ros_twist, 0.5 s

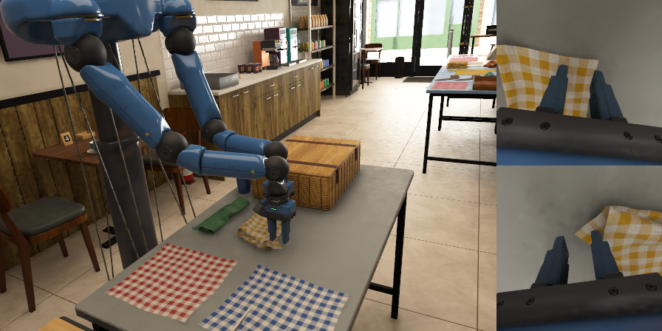R 598 -67 840, 0 0 -100, -100 1 0, 32. L 537 68 838, 1 0 -100, 100 -1 1, 31. Base. Camera 1058 -974 1451, -49 80 -34, 87 49 -7

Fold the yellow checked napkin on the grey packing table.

right_twist: {linear: {x: -0.003, y: 0.003, z: -0.048}, angular: {x: 0.00, y: 0.00, z: 0.00}}
right_gripper: {position: 0.032}
left_twist: {linear: {x: -0.002, y: 0.000, z: -0.043}, angular: {x: 0.00, y: 0.00, z: 0.00}}
left_gripper: {position: 0.032}
cmd_vel: {linear: {x: 0.000, y: 0.000}, angular: {z: 0.000}}
